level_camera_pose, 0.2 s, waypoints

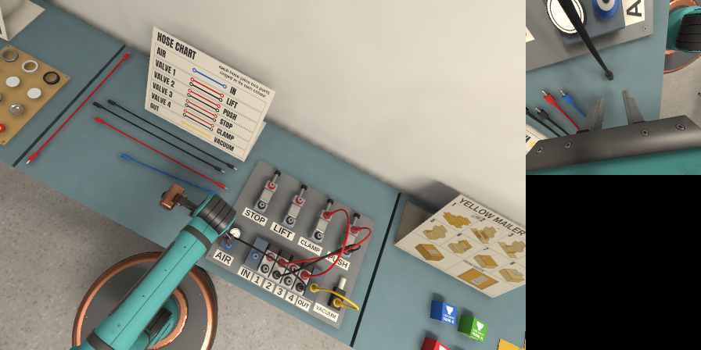R -52 891 127, -21 97 7, -47 -4 -88, 33. Base. Camera 961, 16 94 31, 99 -17 0
R487723282479597507453496412033 B500500500

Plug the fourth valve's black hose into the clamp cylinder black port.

R490729280481598507452497412033
